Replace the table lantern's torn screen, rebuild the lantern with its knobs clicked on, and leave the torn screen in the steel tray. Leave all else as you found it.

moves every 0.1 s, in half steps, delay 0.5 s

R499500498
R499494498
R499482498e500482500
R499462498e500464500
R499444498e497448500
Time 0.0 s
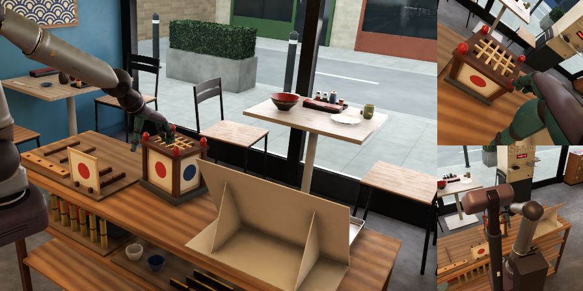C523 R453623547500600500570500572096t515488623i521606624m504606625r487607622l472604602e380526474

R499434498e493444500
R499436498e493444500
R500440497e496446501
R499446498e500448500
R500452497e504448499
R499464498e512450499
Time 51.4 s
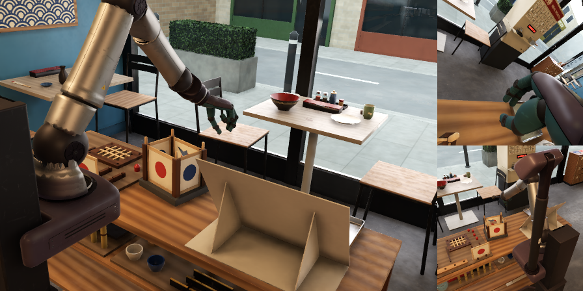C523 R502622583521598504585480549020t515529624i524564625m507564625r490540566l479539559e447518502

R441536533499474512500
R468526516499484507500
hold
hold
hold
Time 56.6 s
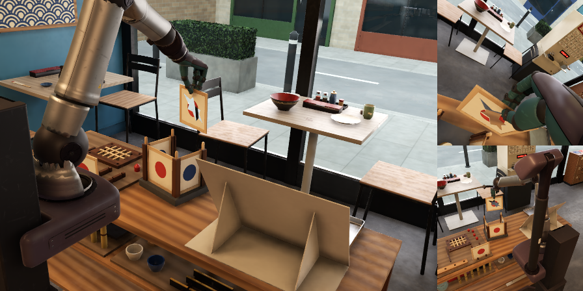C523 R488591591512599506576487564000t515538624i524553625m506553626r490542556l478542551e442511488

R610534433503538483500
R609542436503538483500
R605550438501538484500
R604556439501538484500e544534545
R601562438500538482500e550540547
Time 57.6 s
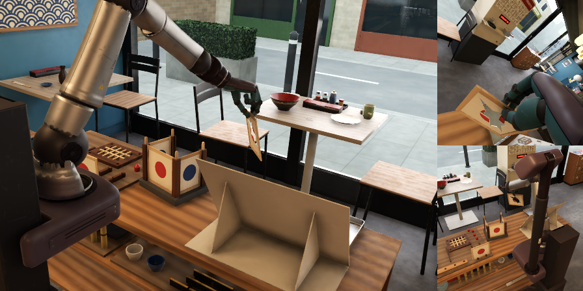C523 R533604565533594496593468517000t515538624i524553625m506553626r490542556l478542551e451517497

R600564440501538484500
R600564440501538484500
R602564439501538484500e570600535
R602564439503538483500e571608528
R600562440503538483500e570616521
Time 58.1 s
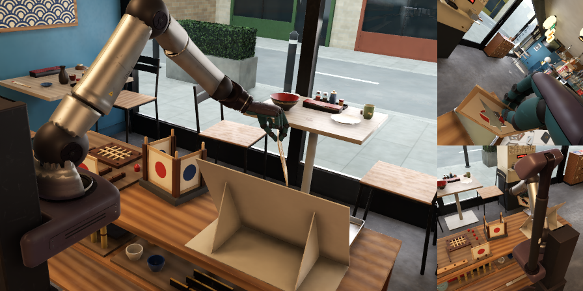C523 R555617552542590486590457490000t515538624i524553625m506553626r490542556l478542551e463530508

R585554450502532486500e559608516
R567542459501526488500e547594510
R541526474500516491500
hold
hold
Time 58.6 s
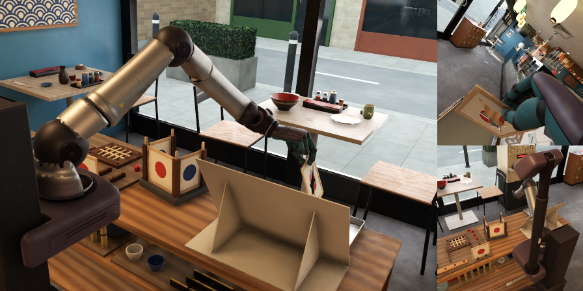C523 R577631539546585475578447466000t515538624i524553625m506553626r490542556l478542551e477550515

hold
hold
hold
Rt500508498r499501500
hold
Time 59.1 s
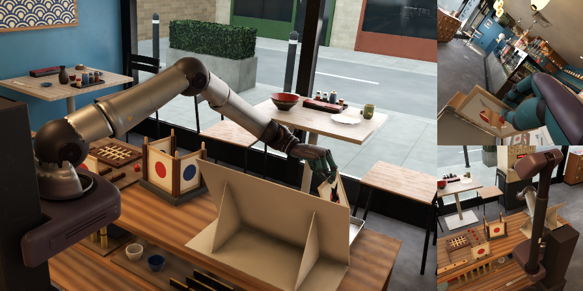C523 R589638532548582468568443455000t515538624i524553625m506553626r490542556l478542551e484562516

R496500500
hold
hold
R497498499
hold
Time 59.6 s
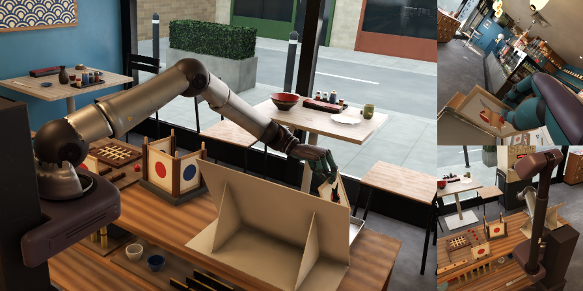C523 R589638533548582468568442455000t515538624i524553625m506553626r490543556l478542551e483563516

hold
R498518501497498499500
R496540502496496497500
R497562504494494496500
R495568504494494496500
R494562505
R486552509
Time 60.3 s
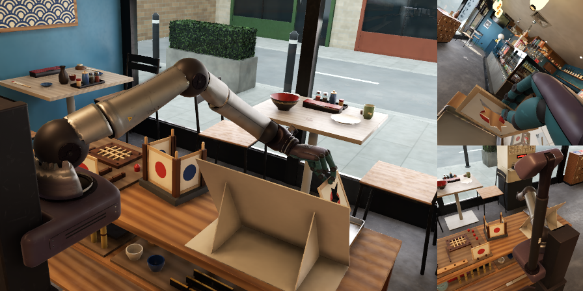C523 R588639533548582468568442455000t515538624i524553625m506553626r489543556l478542551e483563516

R480540510
R477534511t500506498i499497499m500496498
R483534506506500508500t500502499i500499499m500499499
R490540503513502518500t500499500i500501500m500501500
R490548503519504526500t500497500i500504500m500504500e524508473
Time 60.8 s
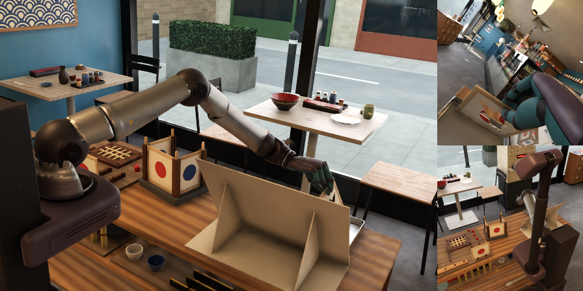C523 R588652534551580467568440459000t515538624i524553625m506553626r489543556l478542551e484572520

R486556507521504530500t500496500i500506500m500506500e527512469
R482562509522502532500t500492499i500509500m500512499r500498504l501498504
R484564508523502533500t500494500m500508500r500499504l500499503
R488562503525502532500m500504500r500498507l501498505
R490556503522502532500l500499502
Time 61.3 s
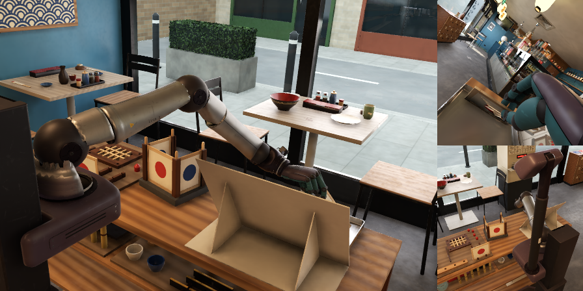C523 R584659536546584470571445457003t515536625i524554625m506553626r489543556l478542551e485575519

R484532508515502522500t500501500r500500503l500500502
R474510515r500500502l500500502
R476496514t500502500r500500502
R482494509
Rr500500502l501500502
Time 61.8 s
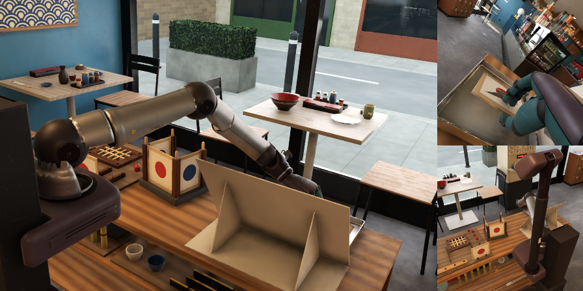C523 R581673538524596484580471448021t515528625i524563625m507564625r490541562l478540555e491578513

hold
hold
R497468499l500499501
R491436500502498499500i500501500m500501500
R464412504500490500500e481406485
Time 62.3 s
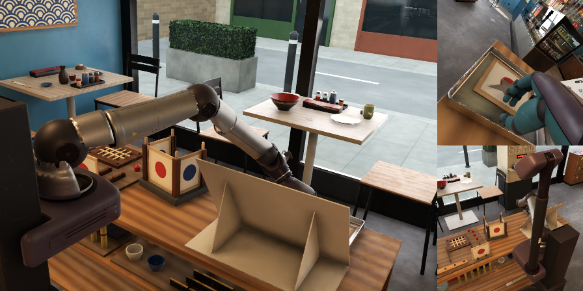C523 R577676541517598488582479446019t515530625i524564625m507564625r490540565l478540558e491577512

R429412510501482502500e467382483
R397422517499476503500e453374485
R380432518499472503500e442378490
R372438520499468503500e435386489
R369442519499468503500e431396487
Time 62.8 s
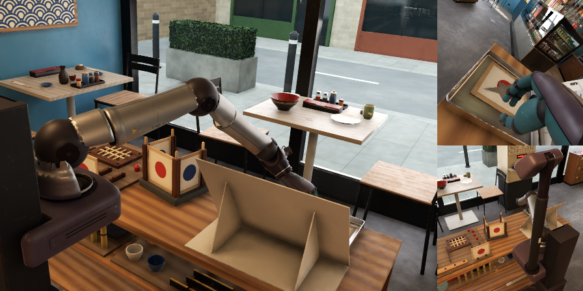C523 R574666541518598489583479448020t515530625i524564625m507564625r490540567l478539560e489569511

R368442517499468503500e430404483
R367442520499468503500e429412481
R369442519499468503500e429418477
R369444519499468503500e429424472
R369444519499468503500
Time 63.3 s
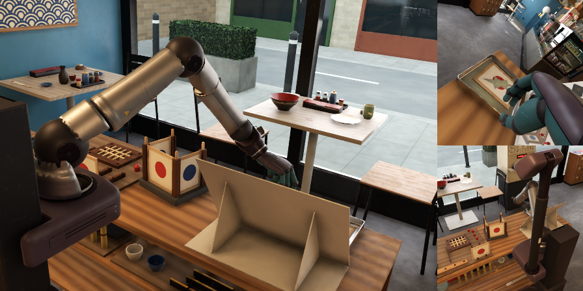C523 R549652546519598493592480468020t515530625i524565625m507565625r490540567l478539560e477544509

R369444519499468503500
R370442521499468503500
R371442518499468503500
R370446521500466504500
R369450519500466504500
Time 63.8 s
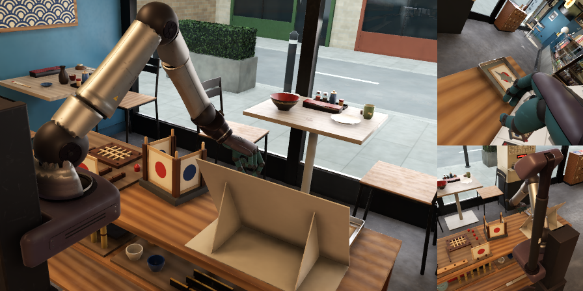C523 R525641550519598496597481488020t515530625i524565625m507565625r490540567l478539560e462526504

R367458520499466503500
R365466519499468503500
R363478520499468503500e455478471
R361486521499468503500e463484478
R361494521499466503500e470490488
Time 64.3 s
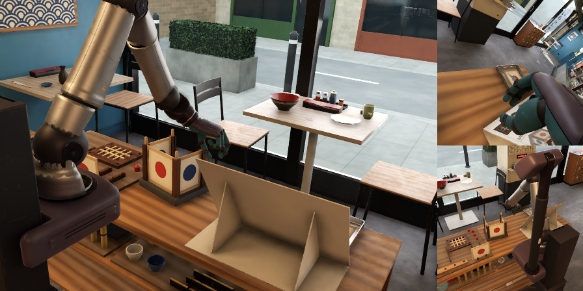C523 R497630555518598500598483512020t515530625i524565625m507565625r490540567l478539560e446514496

R361498521499466503500
R361504521499468503500
R361508521500468504500
R361514521500468504500
R361520521500468504500
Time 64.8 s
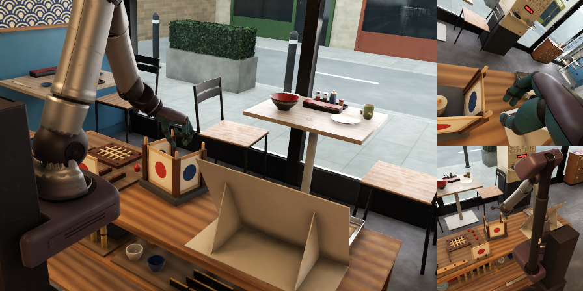C523 R465625560516599504591484537020t515530625i524565625m507565625r490540567l478539560e436510490

R361524521499466503500
R363526520499466503500
R363528520499466503500e489526563
R365528519501468502500e485530570
R365530519501468502500
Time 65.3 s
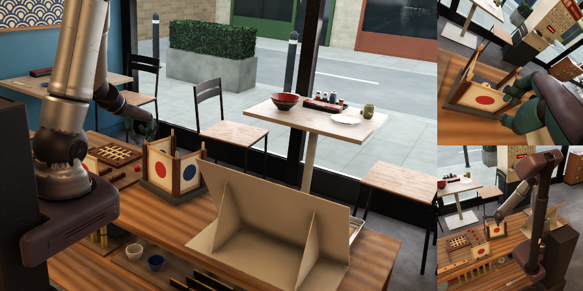C523 R439627565513599507582486555020t515530625i524565625m507565625r490540567l478539560e431510494

R367528520500468504500
R382524517500472504500
R406520512499478503500
R443512506501486502500
hold
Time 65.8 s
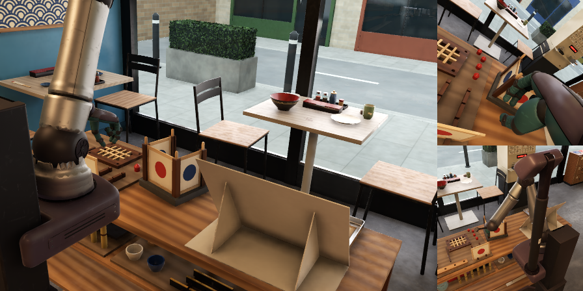C523 R410633570510599509566487573020t515530625i524565625m507565625r490540567l478539560e428515507

R493500499
hold
hold
hold
hold
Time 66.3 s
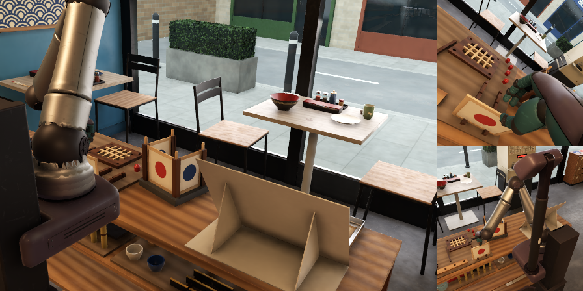C523 R391637573507599510555488583020t515530625i524565625m507565625r490540567l478539560e423520516

R505498496
hold
hold
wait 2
R502514495
R502528495
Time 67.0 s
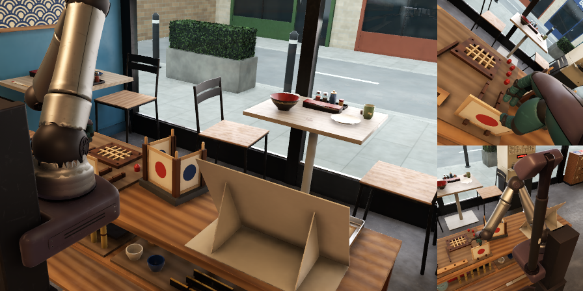C523 R391637573507599510555488583020t515530625i524565625m507565625r490540567l478539560e423520516

R502542495
R503542496t500506500i500496500m500495500
R500532496
R500520496500500500500t500506500i500495500m500495500
Rt500505500i500495500m500495500
R501502497t500505500i500495500m500495500
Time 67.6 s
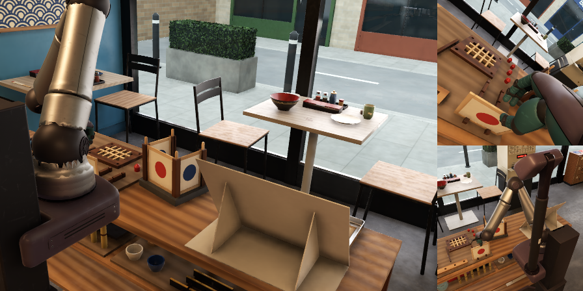C523 R392641573507599510555488583020t515530625i524565625m507565625r490540567l478539560e422522519

Rt500505500i500495500m500495500
Rt500505500i500495500m500495500
Rt500501500i500495500m500500499
Rt500506498i499498499m499498499r500500499
Rt501511496i498497498m499496498r500500497l501501498
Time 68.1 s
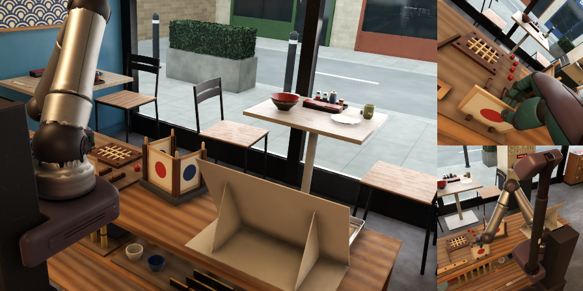C523 R392646572507599510555488583004t515538625i524557625m507557625r490540567l478539560e421525523

Rt501512496l501501497
R501486497i499495498m500495497r500500497
R501466497r500500497l501500497
R501438497m500495498r500500497e516466455
R503416496r500500497l500500498
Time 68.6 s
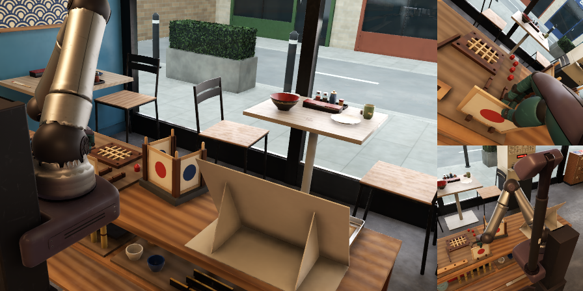C523 R392646572507599510555488583000t515540625i524555626m506555626r490540565l478539559e421525523

R513400500r500500497l500500498
R532390507500502500500
R550384511500504500500r500501497l500501498
R561380515498506501500
R569382518
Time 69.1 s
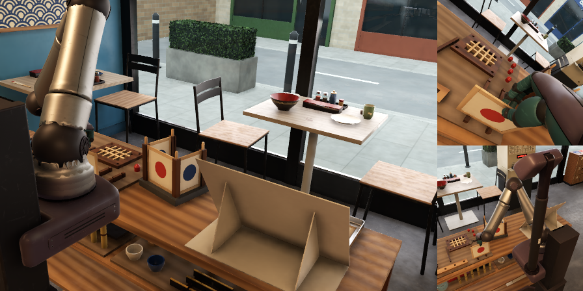C523 R392638572507599510555488583000t515540625i524555625m507555626r490540561l479540555e423520516

R572382520498506501500r500501499l500501499
R581392521500506500500
R592404524500506500500
R607426528500506500500r500501499l500501499
R620450533500506500500
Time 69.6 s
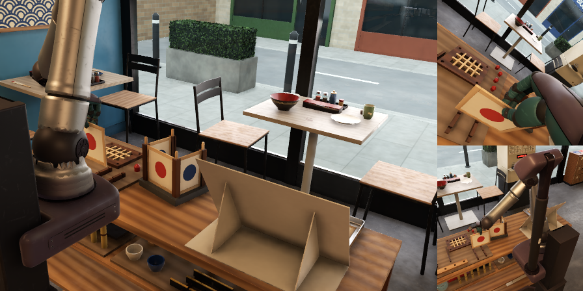C523 R401614575507599509557489581000t515540625i524555625m507555626r490541557l478541552e426509493

R628470535500506500500
R633486535500506500500
R636494536500506500500e543508524
R635498535500506500500
R636498536500506500500
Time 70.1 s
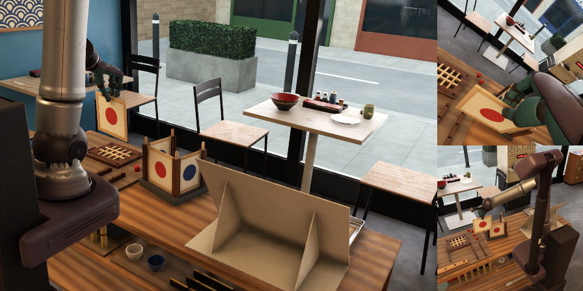C523 R421596581506599508561490579000t515540625i524555625m507555626r490542556l478542551e425506478

R635498535500506500500
R635498535500506500500
R633498535500506500500
R617506530500506500500
R588524522
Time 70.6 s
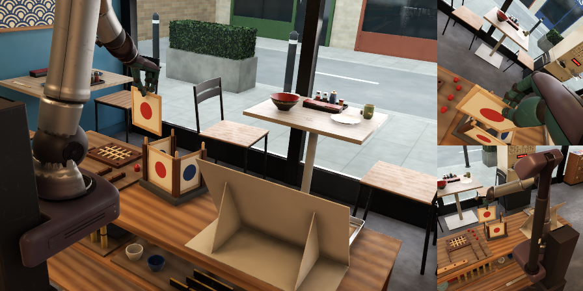C523 R452594590506600507564491576000t515540625i524555625m507555626r490542556l478542551e433507482

R554530511502504499500
hold
hold
hold
hold
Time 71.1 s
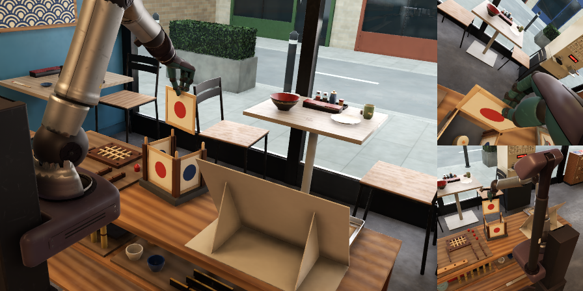C523 R475596597506600506567492574000t515540625i524555625m507555626r490542556l478542551e445512490

hold
R498502496497500499500
R498504496494500501500
R498506496
R499508498
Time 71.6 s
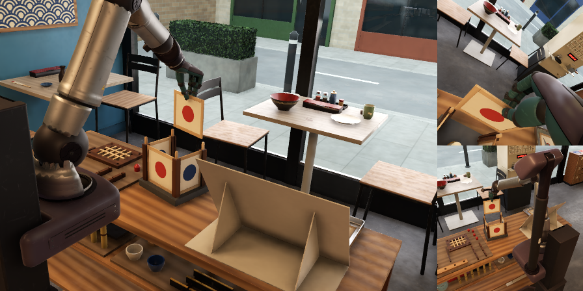C523 R478598598507600507568491573000t515540625i524555625m507555626r490542556l478542551e446513491

R501514497
R500520496
R500524496e509508509
R498526496e510508511
R501524497
R501520497
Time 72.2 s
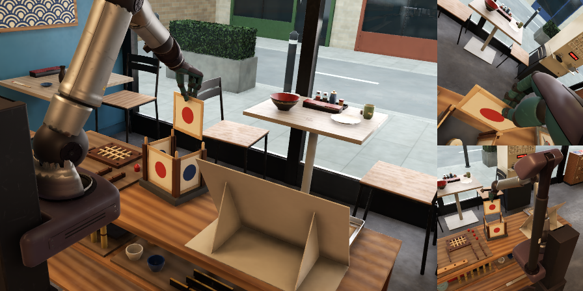C523 R478600597506600504568493573000t515540625i524555625m507555626r490542556l478542551e447514493

R501512497
hold
hold
hold
R499498498499502498500
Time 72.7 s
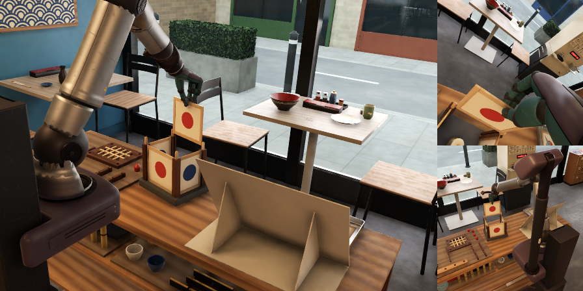C523 R478605597506600504568493573000t515540625i524555625m507555626r490542556l478542551e449515495

R499500498501502497500
R499506498
R501510497
R500514496
R501514497
hold
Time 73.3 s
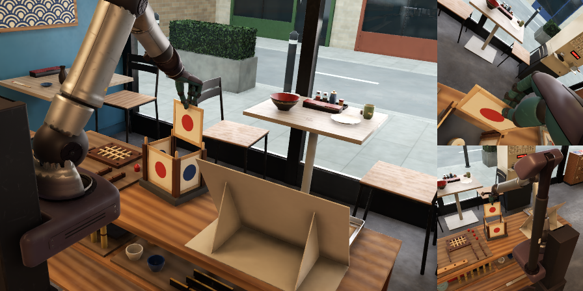C523 R478606597507600504568493573000t515540625i524555625m507555626r490542556l478542551e448515495

R499504498
hold
hold
hold
R500524496
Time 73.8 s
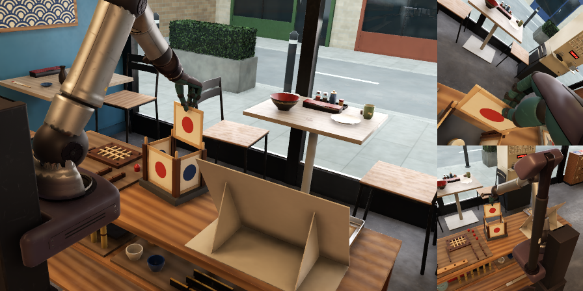C523 R478609597507600504568492572000t515540625i524555625m507555626r490542556l478542551e448516496

R500552496
R500578496
R499590498500498500500
R500596496e513532549
R500596496e514536551
R500594496e512538552
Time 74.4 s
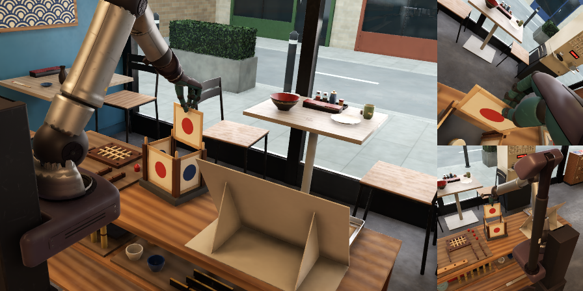C523 R477611597507600504568492572000t515540625i524555625m507555626r490542556l478542551e448516498

R500588496502500499500e509536551
R499570498
R499548498t501507498i499496499
R501526497t500502499i500499499m500498499
Rt500499500i500501500m500501500
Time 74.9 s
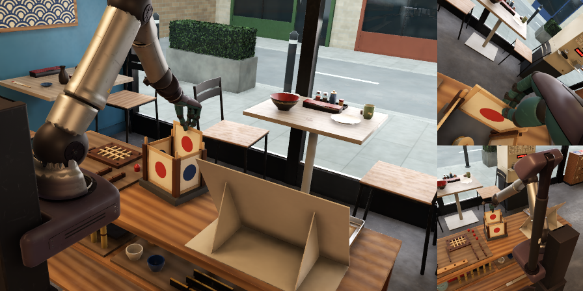C523 R478633597507600504568492573000t515540625i524555625m507555626r490542556l478542551e451523508

Rt500497500i500504500m500504500
Rt500495500i500505500m500506500
Rt500489500i500510500m500510500r500500503l501498503
Rt500492500i500506500m500506500r500499504l501497505
Rr500498507l500499503
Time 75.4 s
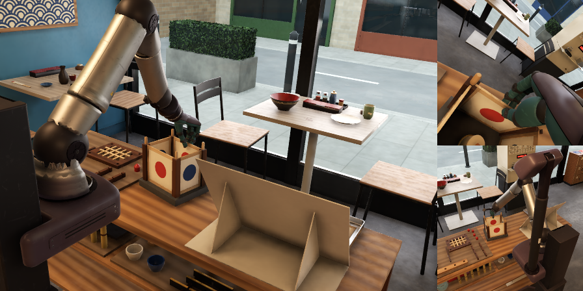C523 R478642597508600505568491573001t515539625i524555625m507555626r490542556l478542551e452527514

Rr500499504l501498503
Rr500500503l501498503
Rr500500502
Rr500500502l500500502
Rr500500502
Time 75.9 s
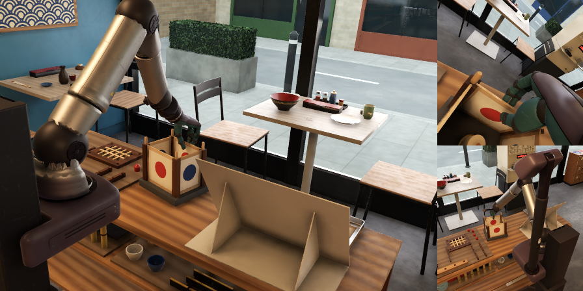C523 R478643597508600504568492573020t515530625i524565625m507565626r490542559l478540554e452527514

Rr500500502
Rl500501501
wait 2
R499470498l500500501
R497442499t500495500i500505500m500505500
R483418511500498500500t500491500i500509500m500509500
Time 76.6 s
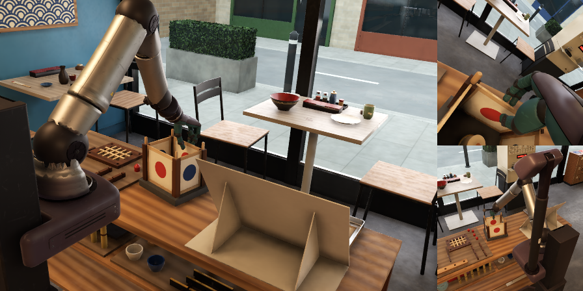C523 R478643597508600504568492573021t515529625i524565625m507565626r490541566l479539559e452527514

R464418526
R438442550499496503500
R417472567499494503500
R404494578499494503500e489530550
R400504582498494501500
R401516579498494501500
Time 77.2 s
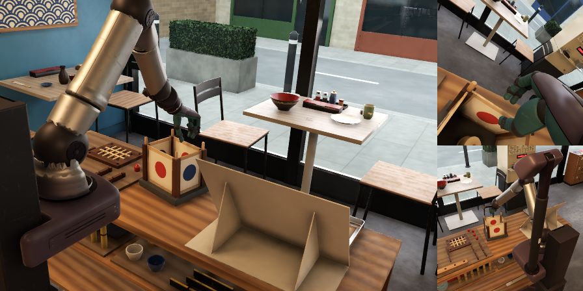C523 R475632599508600505568491573036t515522625i524572625m507572626r490541566l478539560e449523510

R403528579499492503500
R405544575
R409556573501494502500e473568578
R413566569501494502500
R417572567501492502500
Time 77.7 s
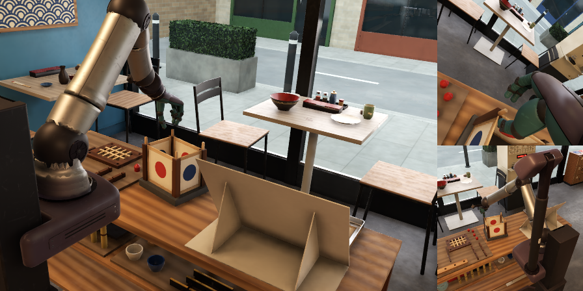C523 R456630615506600503565493576038t515520625i524574625m507574626r490541566l478539560e446528519

R419576566499492503500
R419576566
R418578564501494502500
R420576564501494502500
R420576563501492502500
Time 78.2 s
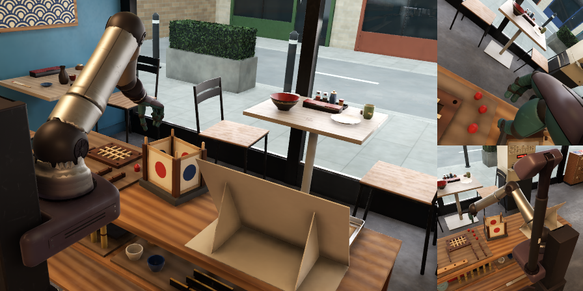C523 R437642631504600503561495579038t515520625i524574625m507574626r490541566l478539560e440542534

R422574564501494502500e449618545
R431566556501494502500
R447552541501496502500
R469530524
R485512510
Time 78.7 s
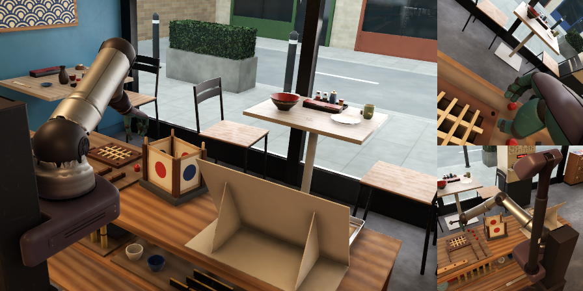C523 R420658645503600502557497582038t515520625i524574625m507574626r490541566l478539560e429562547

hold
hold
R501498497
hold
R501506497
